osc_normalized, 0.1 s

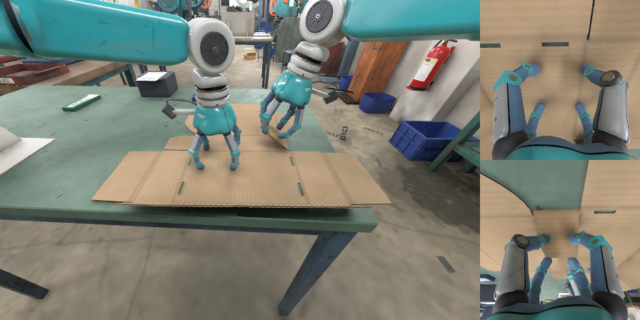R 543 -82 52, 1 30 -95, -69 70 21, 43, tips 0 -28 123, 27 0 123, 0 28 123, -28 0 123. L 480 49 15, 0 0 -100, 73 68 0, 82, tips 0 48 124, 47 0 123, 0 -47 123, -47 0 123. Base. Head 0 40. Camera 160 0 269, 77 0 -64, 0 -100 0

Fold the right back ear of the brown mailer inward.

[-0.002, -0.046, 0.018, 0.000, 0.000, 0.000, 0.34, 0.000, 0.000, 0.000, 0.000, 0.000, 0.000, 0.000, 0.000, 0.000, 0.000, 0.000, 0.000, 0.000, 0.000, 0.000, 0.000, 0.000, 0.000, -0.34, 0.000, 0.000, 0.000, 0.000, 0.000, 0.000, 0.000, 0.000, 0.000, 0.000, 0.000, 0.000, 0.000, 0.000, 0.000, 0.000, 0.000]
